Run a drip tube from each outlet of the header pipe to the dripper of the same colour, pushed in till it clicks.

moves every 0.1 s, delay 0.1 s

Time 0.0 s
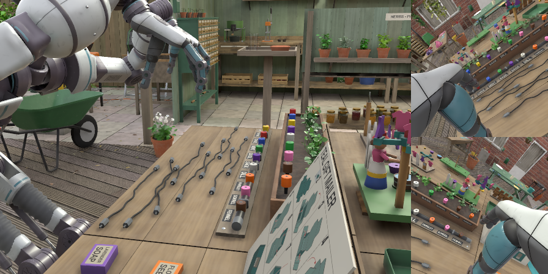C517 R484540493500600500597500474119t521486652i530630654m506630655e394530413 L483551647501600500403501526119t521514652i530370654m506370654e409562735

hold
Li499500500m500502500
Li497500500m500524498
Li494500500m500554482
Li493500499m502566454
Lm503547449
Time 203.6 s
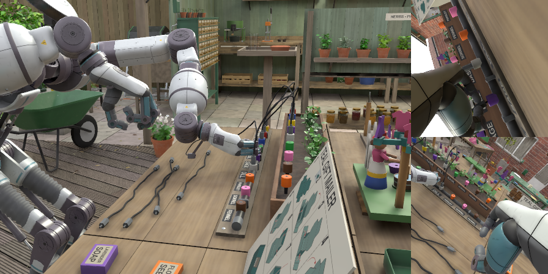C517 R459568487500600500600500497009t524537634i526580636m509554593e328541448 L546606577589520542457500590001t524459634i527429637m509444578e477529674

L504489502t500506500i499491499m500501506
Lt500503499i499492498m500502509
L501498500t500499500i500497499m500502509
Lm500500507
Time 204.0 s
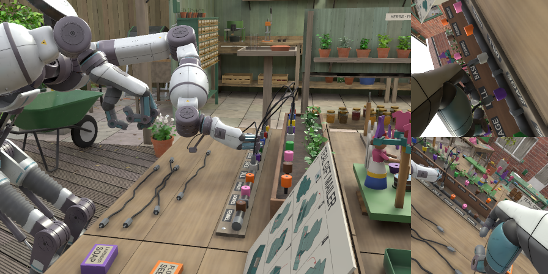C517 R459567487500600500600500497009t524537634i526580636m509554593e328541448 L547602578589520542457500590009t524464633i526422636m509446584e477528675

Lt500496500i500504500m500499506
Lt500495500i500505500
Li500505500
Lt500497500i500505500
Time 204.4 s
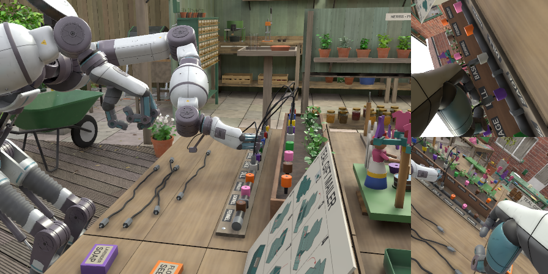C517 R459568487500600500600500497009t524537634i526580636m509554593e328541448 L547602578589520542457500590003t524459633i527425636m509446593e477528675

Lt500497500i500505500
Lt500497500i501505500
Lt500496500i501505500
Lt500496500i501505500
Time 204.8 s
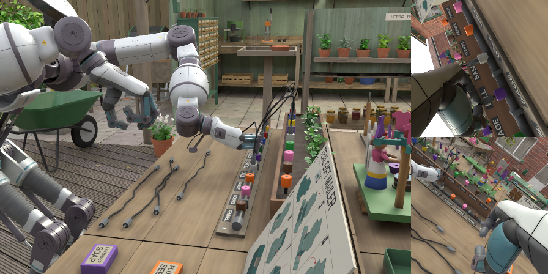C517 R459568487500600500600500497009t524537634i526580636m509554593e328541448 L547602578589520542457500590000t524455634i527431636m509446593e477528675

Lt500495499i500505499
Lt500494499i500503499
Lt501494496i501507496
Lt503483490i504517489m500500497
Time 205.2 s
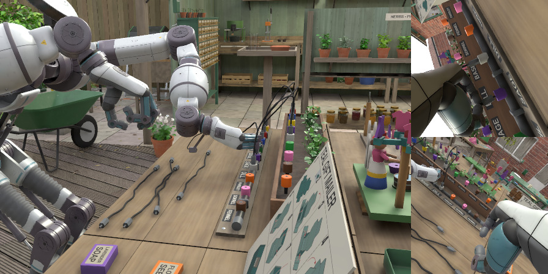C517 R459568487500600500600500497009t524537634i526580636m509554593e328541448 L547602578589520542457500590000t523453634i527433637m509446593e477528675

Lt505474482i506526481m500501496
Lt505473482i506525481m500501496
L500502500m500500496
L501505500t505472481i506525480m500500496e500501497
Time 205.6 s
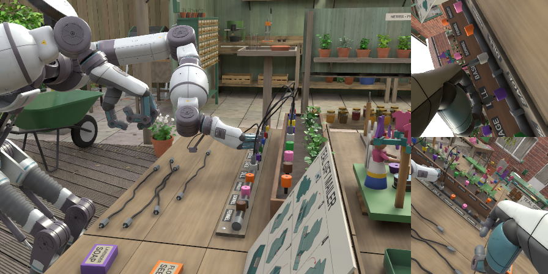C517 R459568487500600500600500497009t524537634i526580636m509554593e328541448 L547602578589520542457500590000t524451633i528436635m509446589e477528675

L501508501m500500496e500501497
L501511501m500500496
L501514500i506526480m500500496
L501516500m500500496
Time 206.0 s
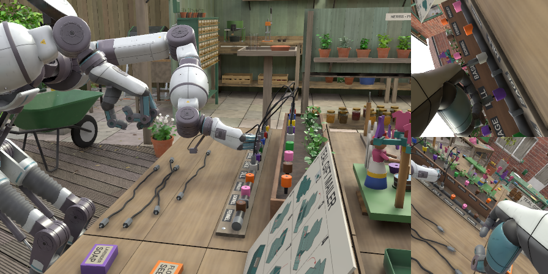C517 R459567487500600500600500497009t524537634i526580636m509554593e328541448 L547603578589520542457501590000t524450633i528436635m509446584e477528675

L501517501m500499497
L501515502m500499498
Lm500498498
L501514503
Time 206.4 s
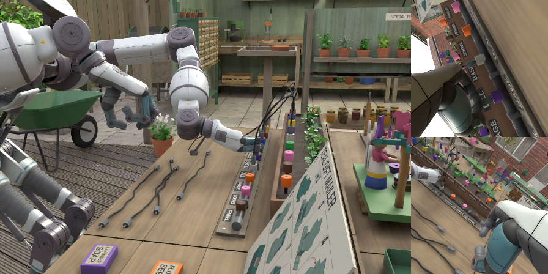C517 R458567487500600500600500497009t524537634i526580636m509554593e328541448 L548604578589520542457501590000t524450633i528436635m509445580e477530674

hold
hold
hold
L500506501
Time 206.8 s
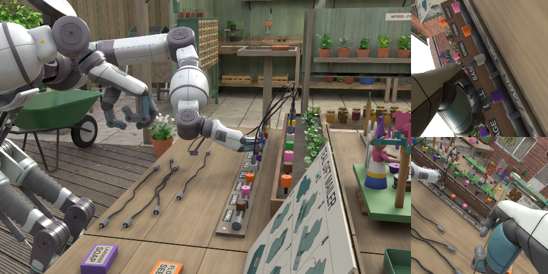C517 R458567487500600500600500497009t524537634i526580636m509554593e328541448 L548604578589520542457502590000t524450633i528436635m509444578e477530674

L500500500t504478485i505521484m500501502
L500499500t501493494i501505494m500502508
R501500501 L499500500t500508500i499489500m500500510e499495497
R503500508500499500500e506499499 L493499498t500513501i498485501m500500507
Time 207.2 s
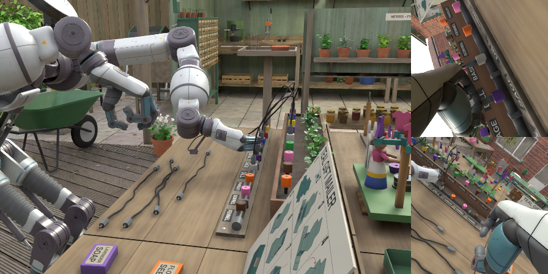C517 R459568487500600500600500497009t524537634i526580636m509554593e328541448 L548604578588521542457500590000t524450632i528435634m509445581e477529675

R508501517499498500500 L483497494t500514502i498485502
R517504532499497500500 L468494492t500508501i499492501m499501505e499494492
R524502545498495500500 L457484492t500502500i500499500e498487492
R527503554498493500500 L451477501499498503500t500499500
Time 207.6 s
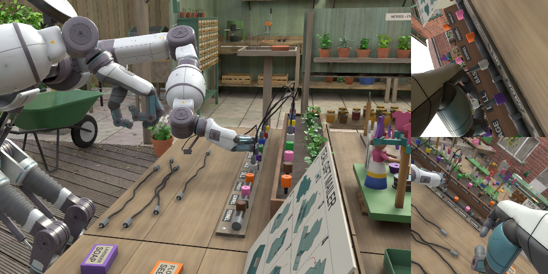C517 R463568494500600500600500500009t524537634i526580636m509554593e334540448 L540602575589520541458500591011t524464633i526419635m509445589e476527673

R529505557498492500500e555497503 L454472513498496506500m500500501e497480513
R530503559498491500500e557493506 L467460525497494507500e494469525
R529504560497490500500e559496510 L478457535496494509500e491471539
R529506559497490499500e559498513 L487461545495493510500e489474551
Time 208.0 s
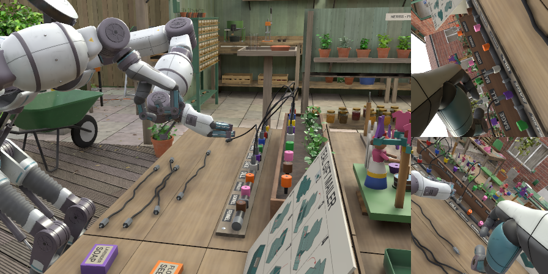C517 R476570521500600496599501513009t524537634i526580636m509554593e364538451 L520588581585529545453500588009t524463633i526420635m508446593e474515683

R529506559497490499500e558498516 L491469552494492511500e487481557
R529506558497489499500e557498519 L493477556493491512500e485489562
R529507557497488499500e556498522 L493483558493491513500e482494564
R529509557497488499500e554499525 L493487559492491513500e478498564
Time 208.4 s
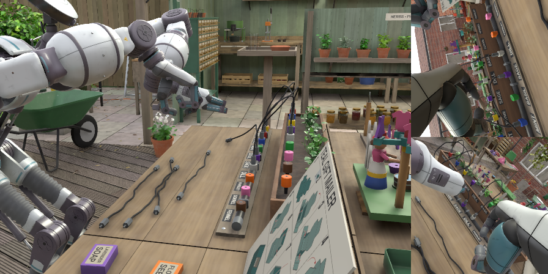C517 R487572547502600491596501528009t524537634i526580636m509554593e389537460 L515577603574546549444500583009t524463633i526420635m508446593e466509708

R529508558497488498500e553500528 L493489559491491512500e474499564
R529509558498488498500e551501531 L493490559491490513500
R528510557498488498500e549501534 L493491559490490513500
R528511556497488498500e547503536 L493492559489491512500
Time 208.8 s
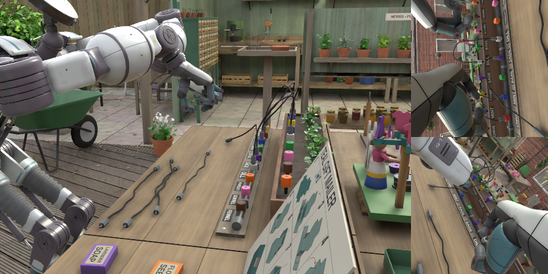C517 R498576569505599488590501543009t524537634i526580636m509554593e406537470 L511573625560563550436500577009t524463633i526420635m508446593e457509729

R528512557497488497500e545506538 L492494559489491512500
R528513557498489497500e542505539 L492493559489491512500e459530559
R528515556498489498500e539505541 L493494559489490512500
R528517555498489498500e536506542 L494495560488490511500
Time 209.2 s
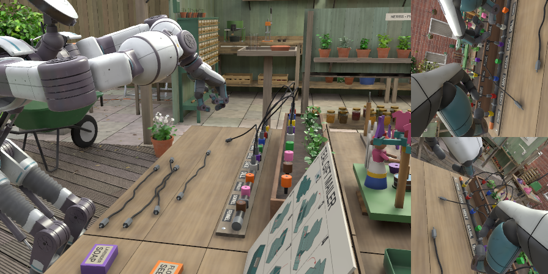C517 R511581596511598485580501560009t524537634i526580636m509554593e429539492 L505571652539581543425500566009t524463633i526420635m508446593e435521760

R527520555498490497500e534510544 L493495559488491511500
R527523553499491497500e530512543 L492496559488491510500
R527526552499491497500e528514545 L492495559488491509500e447531536
R525531549499492498500e525517545 L492496560488492509500
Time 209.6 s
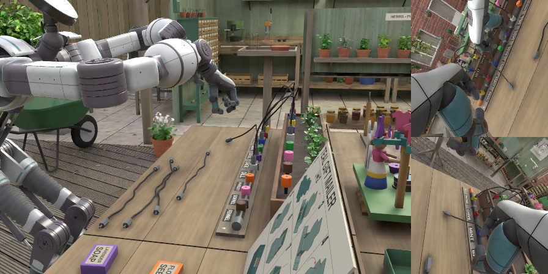C517 R522590620515597484571501571009t524537634i526580636m509554593e443543512 L501569677521593531417500556009t524463633i526420635m508446593e411531778

R523536546499494498500e521520543 L492498561488492508500
R519537536500496498500e514520533 L492497561489492507500
R514536525e509520525 L491497561489493507500
R509526514500499498500 L491497561490493506500
